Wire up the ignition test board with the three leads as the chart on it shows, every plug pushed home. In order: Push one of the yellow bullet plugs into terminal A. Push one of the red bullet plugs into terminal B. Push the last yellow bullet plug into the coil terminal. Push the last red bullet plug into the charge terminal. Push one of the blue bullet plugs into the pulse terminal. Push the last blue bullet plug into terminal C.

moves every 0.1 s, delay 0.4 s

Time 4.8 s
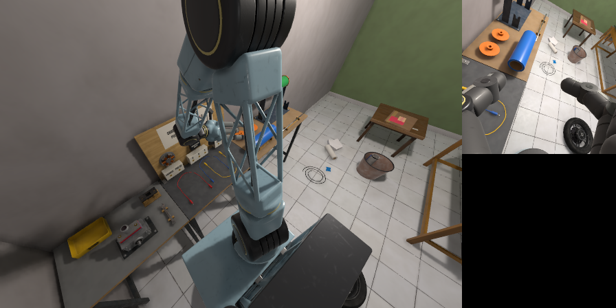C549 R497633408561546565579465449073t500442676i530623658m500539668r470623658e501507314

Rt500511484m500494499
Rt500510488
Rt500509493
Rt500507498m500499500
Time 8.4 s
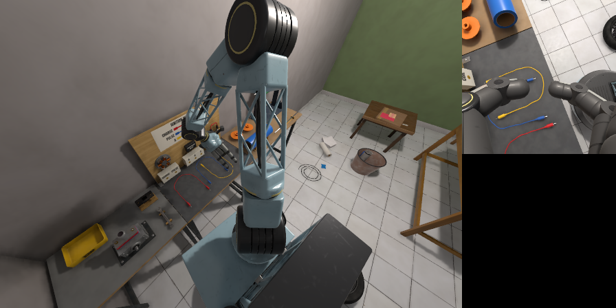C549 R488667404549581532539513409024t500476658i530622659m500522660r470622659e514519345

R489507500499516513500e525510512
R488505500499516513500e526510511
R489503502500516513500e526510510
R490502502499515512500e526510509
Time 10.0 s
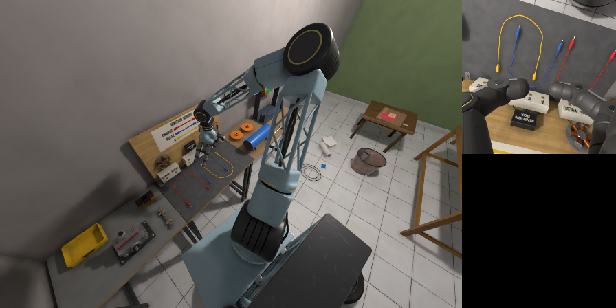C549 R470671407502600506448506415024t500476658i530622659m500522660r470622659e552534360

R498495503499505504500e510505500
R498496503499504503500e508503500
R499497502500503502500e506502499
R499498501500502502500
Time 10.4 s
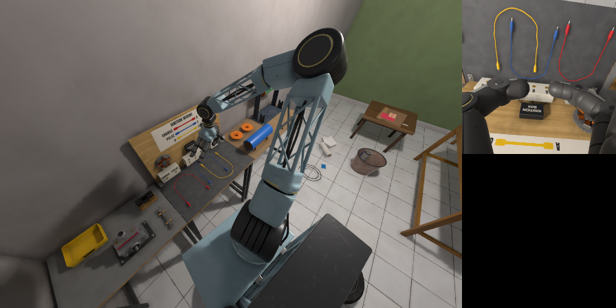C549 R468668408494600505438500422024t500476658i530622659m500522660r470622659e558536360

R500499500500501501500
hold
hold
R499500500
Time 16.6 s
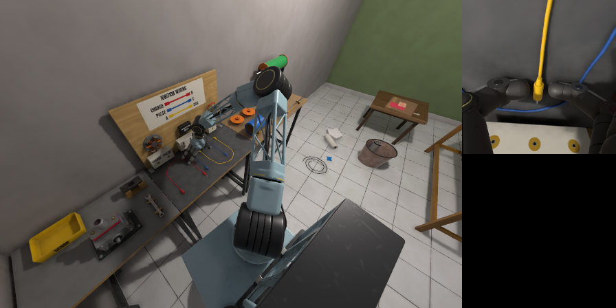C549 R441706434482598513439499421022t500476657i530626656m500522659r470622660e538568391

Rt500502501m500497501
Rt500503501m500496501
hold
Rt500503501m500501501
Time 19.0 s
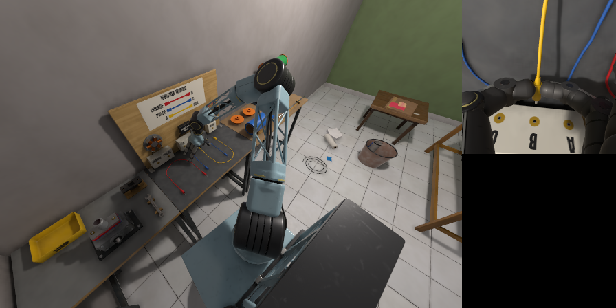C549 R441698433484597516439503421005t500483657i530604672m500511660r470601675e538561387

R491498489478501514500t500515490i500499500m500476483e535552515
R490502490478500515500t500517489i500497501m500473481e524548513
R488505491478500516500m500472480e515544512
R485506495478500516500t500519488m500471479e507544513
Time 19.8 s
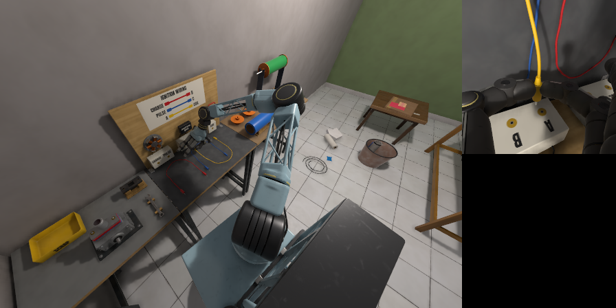C549 R436691424460589477443456431004t500484657i530596676m500511659r470602674e560586394

Rt500514491i500496502m500476484r500504498e499508502
R499501500500500501500t500511494i500493503m500481489r500502499
Rt500508496i500496502m500485492r500503498
R500500500i500499500r500502499
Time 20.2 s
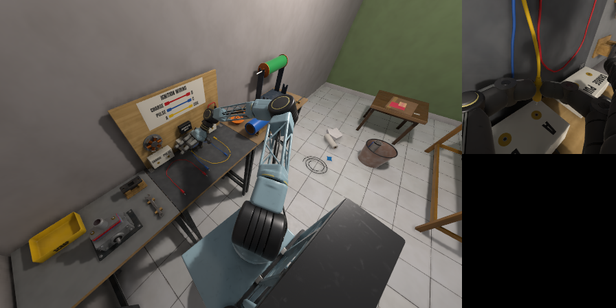C549 R429694424444570455454429447004t500484657i530595676m500511660r470602674e558600398

Rt500509495i500503499r500502498
hold
R497499503
R494498505i500502499r500497502
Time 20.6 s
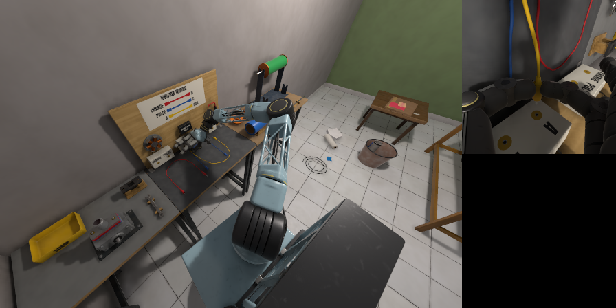C549 R428695424443567454456427448004t500484658i530590678m500511660r470605673e557603399

R492498506r500494503
R493499506
R494499506r500498501
R494500505r500497501
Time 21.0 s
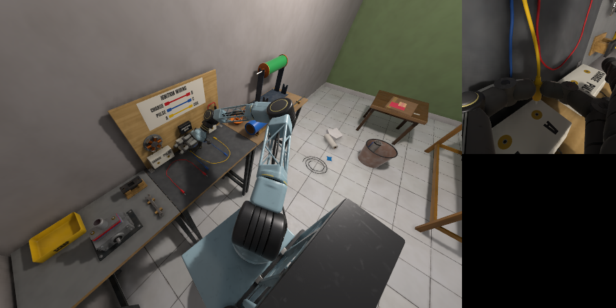C549 R427695424443567454456427448004t500484658i530593677m500511660r470606671e557603399

R494500504
R495500504500501500500
R495499505r500496501
R495500504
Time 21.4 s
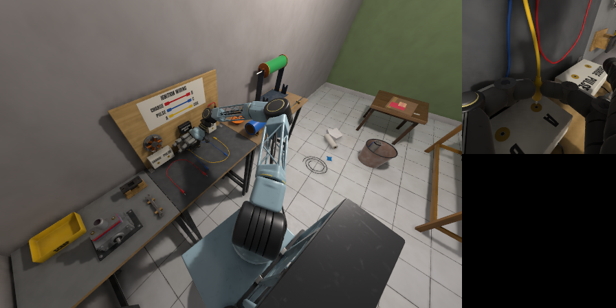C549 R425694427443568454456427448004t500484658i530594677m500511660r470600674e554604400

R496500503t500510494m500484490
Rt500512493m500481488
Rt500514492m500478486
Rt500516490m500475483
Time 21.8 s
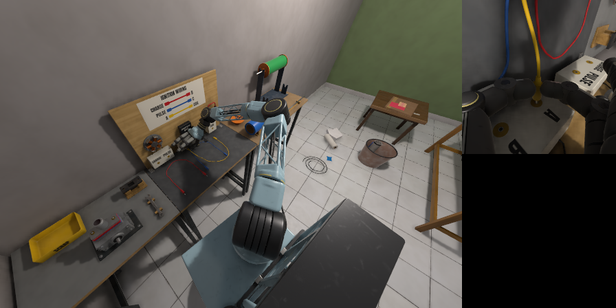C549 R422694429442568454455427448004t500484658i530594677m500511660r470597675e551605401

Rt500518488m500472479
R497499502t500519487m500471478
R496499504501501500500
R494500506
R494499507501501501500
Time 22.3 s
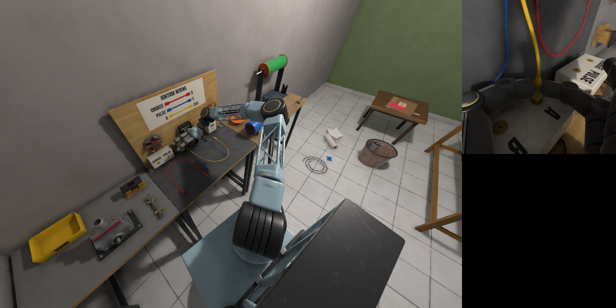C549 R422694429442568454455427448004t500484658i530594677m500511660r470594676e551605401

R493499507
R494498507501501501500
R494498507
R494498507
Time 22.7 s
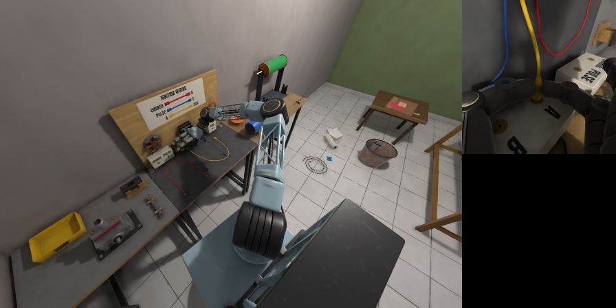C549 R421694430442568455455427448004t500484658i530594677m500511660r470594676e550605402

hold
hold
R495498506t500511494m500482489
R496499505t500501499m500498499
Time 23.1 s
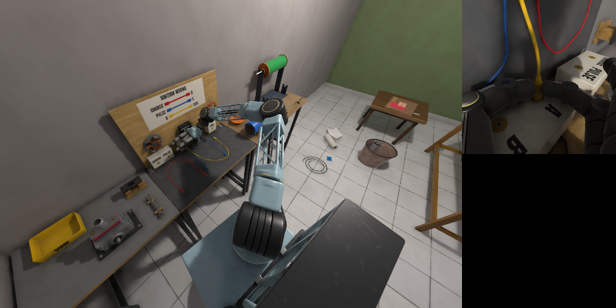C549 R420695431441568455455427448004t500484658i530594677m500511660r470594676e549605402

R497499503t500499500m500500501
R499500501m500501500
R500501498t500499500
R500501497t500498500m500501500
Rt500495500i500502499m500505500r500502499
R501501498t500490501i500515492m500511500r500514493
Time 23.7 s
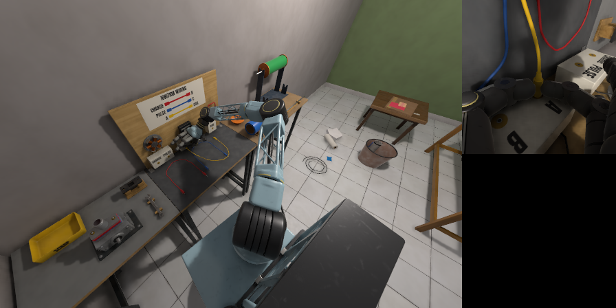C549 R420694431441568456455427448006t500483658i530594677m500512661r470594676e550605401

Rt500489501i500520489m500511499r500517491
Rt500494500i500522486m500506499r500521488
Rt500499500i500516489m500502500r500515490
Rt500502500i500511491r500513491
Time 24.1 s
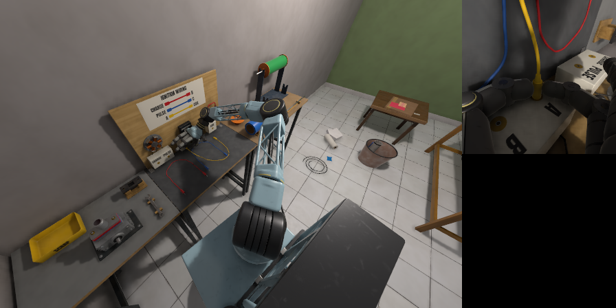C549 R420694431441568456455427448011t500480657i530595676m500515660r470595676e550605401

R499499501i500507494r500508493
R498499502 B498500500
R497500504i500503497r500503497 B495500500
R496500506 B492500500
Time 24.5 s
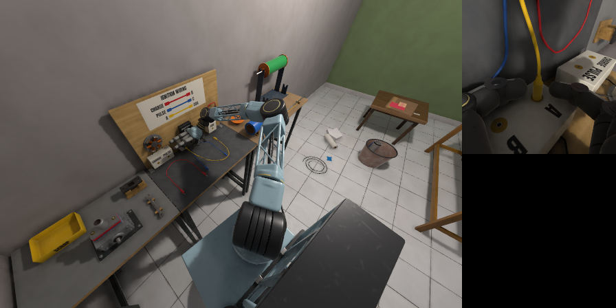C549 R420695430441568456455427448027t500473658i530617663m500523660r470616664e550605401

R494500508i500503497 B490500500
R492500509i500503497 B488500500
R491499510 B486500500
R491499511i500503497 B485500500
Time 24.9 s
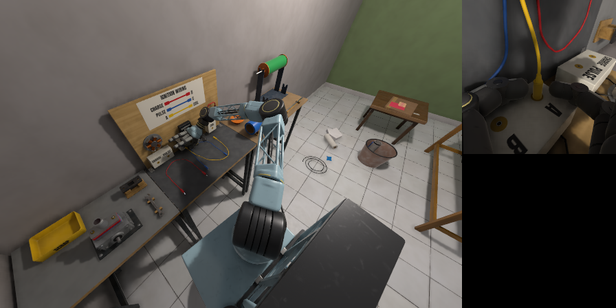C549 R419695432441568456455427448025t500475658i530620661m500523660r470624657e549605402

R491500511i500503497 B485500500
R492500510i500503497 B487500500
R493500508 B489500500
R495500506 B492500500
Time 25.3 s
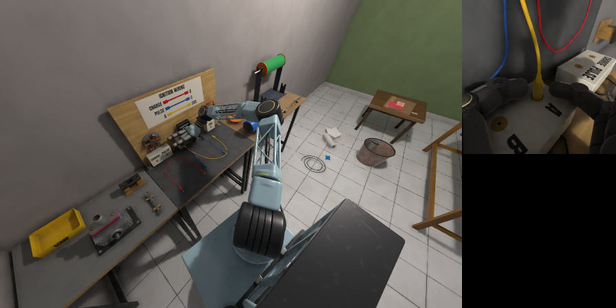C549 R416694436441568456455427448025t500475658i530618663m500523660r470624657e544607404

R496500503 B495500500
hold
hold
hold
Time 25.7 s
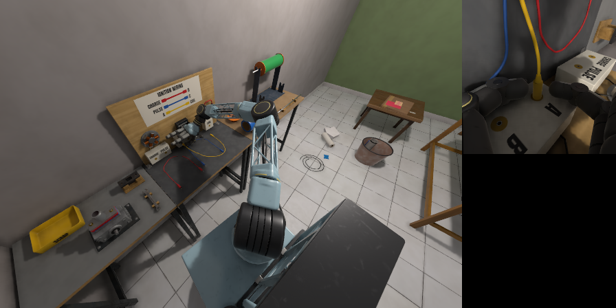C549 R413695440441568456455427448025t500475658i530616664m500523660r470624657e540609404

R506494503
R512487506500502500500
R515483502502509499500
R513483494503516497500
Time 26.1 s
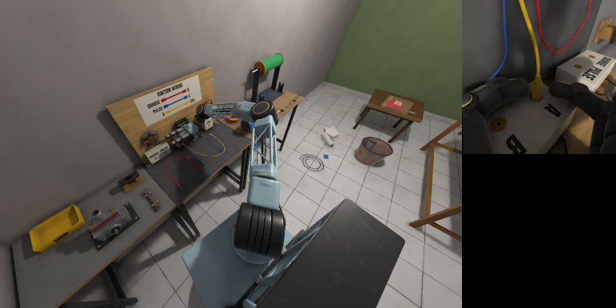C549 R412694440441568456455427448025t500475658i530616665m500523660r470624657e539609404

R509484486504522495500e533453481
R505487482505526495500e530454479
R503490481504526495500e521455479
R502491481503524495500e507452480
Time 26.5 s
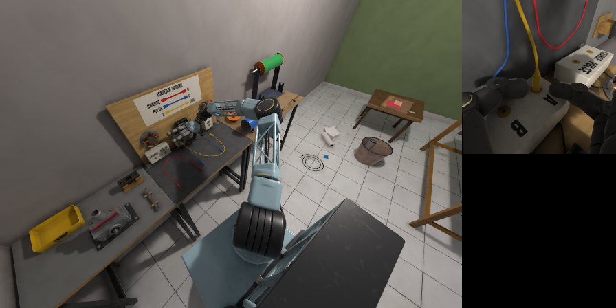C549 R416690441438569462450429451025t500475658i530616665m500523660r470624657e544605402

R501492483503521495500e493448480
R501494484502518496500e483449481
R500496486501516496500e474450481
R500497487501516496500e465450479
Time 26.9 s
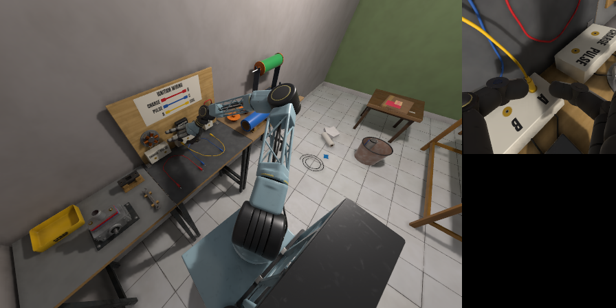C549 R418685435435575489430435469025t500475658i530616665m500523660r470625657e555585395

R499497487501514496500e459451476
R499497488501512496500e458455476
R500498491500511496500e456460476
R500499491500511496500e454463474
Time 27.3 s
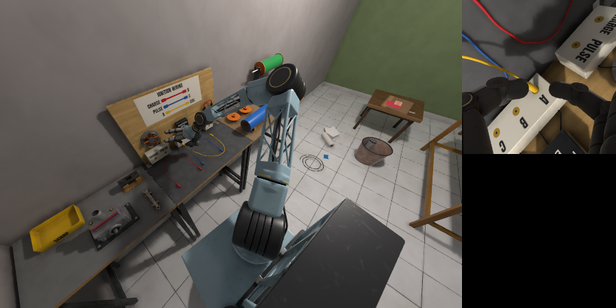C549 R419683429439579507421441487025t500475658i530616665m500523660r470625657e549565387

R499498490500511496500
R499498489500511497500
R499498491500510497500
R500499492500509497500
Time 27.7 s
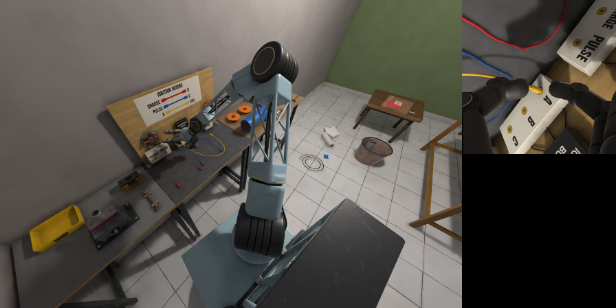C549 R419682425446582518417445501025t500475658i530616665m500523660r470625657e533546377

R500499492500509497500
R500499492500509497500
R499499492500509496500
R499499492500509496500
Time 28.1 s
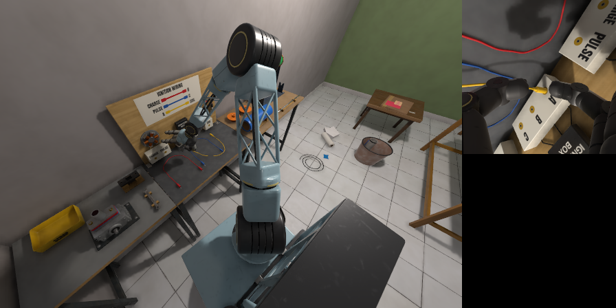C549 R419682421452584526416448514025t500475658i530616665m500523660r470625657e514534365

R499500491499510497500
R499499491499510497500
R500499491499510497500
R499499491500510497500
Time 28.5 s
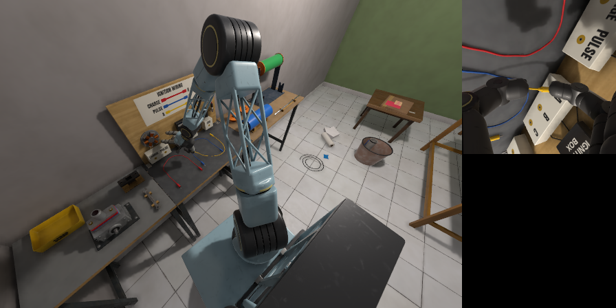C549 R419681418459586531416451525025t500475658i530616665m500523660r470625657e498527355

R499499491500510497500
R499500490499510496500
R500500490498511496500
R499499489498513496500
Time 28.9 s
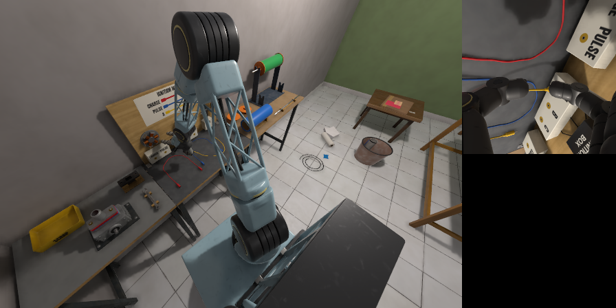C549 R419681415467588535419454538025t500475658i530616665m500523660r470625657e485524344

R499499488498514497500e474500474
R498499487499514497500e478500477
R500499484497518495500
R499499479496524494500
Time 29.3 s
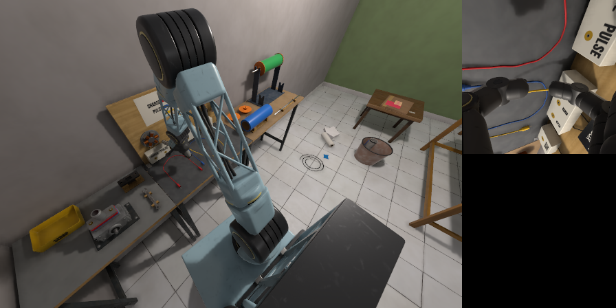C549 R419681411476589538424459551025t500475658i530616665m500523660r470625657e474523333

R498499475494528494500
R498499474494529495500
R500499475493529495500
R499499475492529496500
